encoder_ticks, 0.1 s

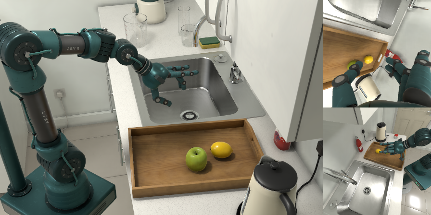R joints 14 -12 130 24 22 -4, 393 -222 214, 46 -50 -73, 73 -26 63, 57, tips 0 -46 144, 35 98 133, 12 29 147, -12 29 147, -35 98 133. Camera -625 -867 1078, 65 45 -61, 56 -83 -2
2206,1917,3532,2317,2294,1997,57,0,-46,144,35,98,133,12,29,147,-12,29,147,-35,98,133

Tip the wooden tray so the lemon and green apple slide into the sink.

2212,1947,3533,2300,2293,1757,42,0,-36,144,35,102,129,12,24,147,-12,24,147,-35,102,129
